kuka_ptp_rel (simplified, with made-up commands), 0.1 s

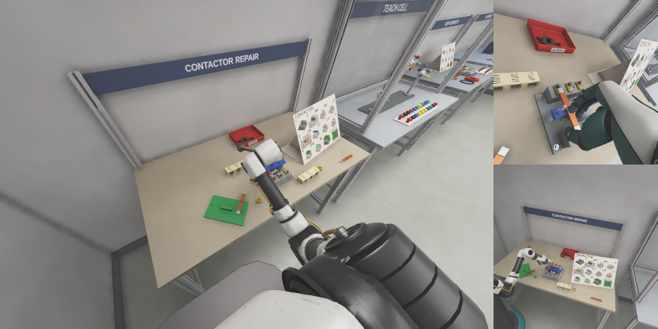R joints 11 18 110 -8 -92 47, 465 -381 155, 7 3 -100, 68 -73 3, 22, tips 15 28 124, 23 66 126, 6 65 125, -10 40 66, -21 39 60. Torso joints 455. Base. Head -32 46. Camera 60 -47 709, 59 -36 -72, -52 -85 0

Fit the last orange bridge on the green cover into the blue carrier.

PTP_REL {A1 -0.70, A2 0.72, A3 1.11, A4 2.35, A5 0.84, A6 -2.36}
